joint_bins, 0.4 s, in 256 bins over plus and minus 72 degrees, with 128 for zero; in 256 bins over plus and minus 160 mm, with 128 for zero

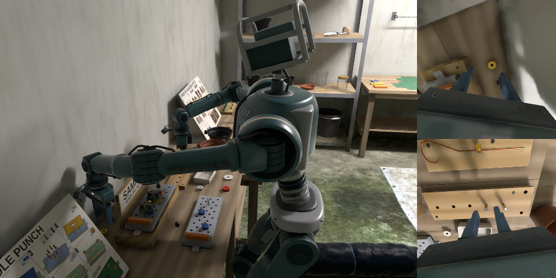R joints 74 63 -90 103 80 -78 31, 433 -320 73, -1 0 -100, 17 -99 0, 33. L joints 88 21 -110 57 -80 72 -85, 592 172 81, 0 1 -100, 86 -51 0, 57. Torso joints 418. Base. Camera 50 1035 781, 17 -90 -40, -98 -18 -2

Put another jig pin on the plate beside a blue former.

127 128 128 127 127 129 128 76 128 128 128 128 128 128 128 132 128 128 128 128
